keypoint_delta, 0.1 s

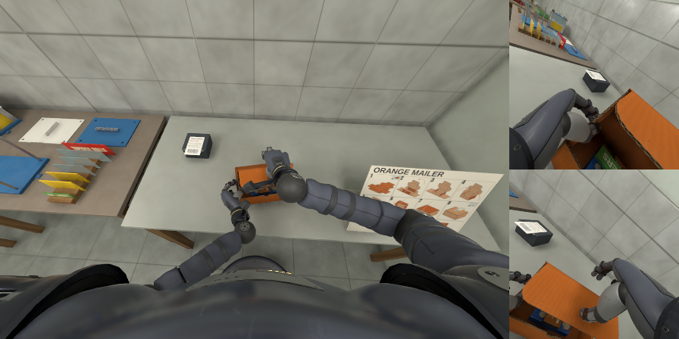R 50 545 349, -5 95 30, -14 -31 94, 66, tips 15 8 125, 24 89 125, 7 89 126, -10 40 66, -21 40 60. L -69 665 350, 30 36 88, 94 1 -33, 1, tips 15 -39 124, 22 -56 125, 7 -55 125, -10 -43 56, -22 -42 51. Base. Head 0 58. Camera 767, 0 85 53, 100 0 0

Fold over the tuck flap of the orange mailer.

R498520519504501469500512491t499491499i500500500m500500500r500500500l501500499 L500503502498503499507503497t502485495i498514494m499501500r500501500l501501500 B500500500
